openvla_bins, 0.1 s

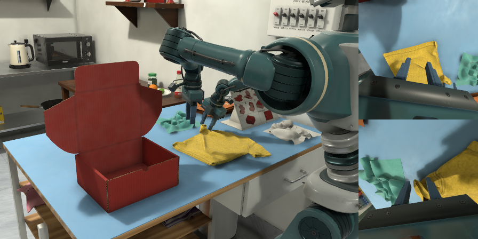R 128 25 1554, -31 79 54, 67 58 -46, 40. L 43 -3 1278, -4 94 34, -28 -34 90, 40. Base. Camera 570, 3 -94 -33

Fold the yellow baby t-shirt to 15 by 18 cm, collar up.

128 126 128 128 128 128 92 128 128 128 128 128 128 92 128 128 128
